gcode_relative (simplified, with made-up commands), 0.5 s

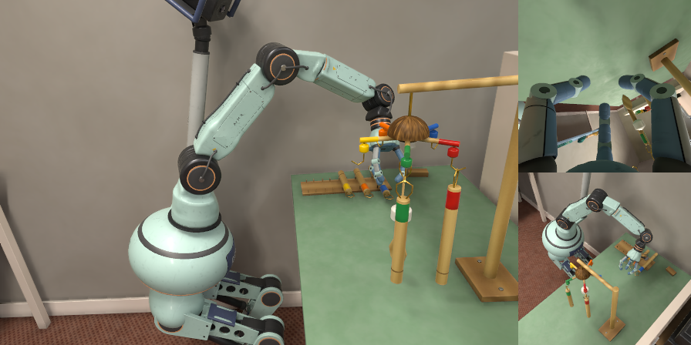R 520 -6 130, -2 -60 -80, 35 -75 56, 46, tips 0 -31 146, 27 15 146, -27 16 146. Base. Camera 213 -1007 641, -6 91 -42, 100 2 -9

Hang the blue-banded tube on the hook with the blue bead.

G91 G1 X8.5 Y97.6 Z-24.8 A16.7 B-7.0 C5.5 S46.0
